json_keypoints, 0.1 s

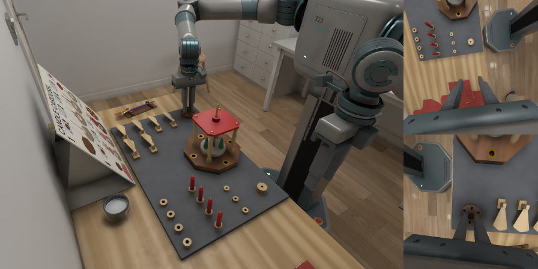R 505 -281 45, 0 0 -100, 100 -6 0, 17. L 521 331 224, 1 1 -100, -100 -1 -1, 45. Base. Camera 952 495 622, -44 -65 -62, -85 52 6
{"right": {"points": [505.5, -281.5, 165.1, 487.0, -280.2, 45.1, 523.8, -282.5, 45.1]}, "left": {"points": [520.0, 330.2, 344.5, 488.8, 330.7, 224.2, 553.3, 331.1, 224.8]}, "base": [0.0, 0.0, 0.000]}

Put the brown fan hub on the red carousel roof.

{"right": {"points": [508.6, -261.5, 201.2, 498.4, -260.9, 81.2, 518.3, -262.1, 81.2]}, "left": {"points": [519.9, 330.4, 344.4, 488.7, 330.8, 224.2, 553.3, 331.3, 224.7]}}
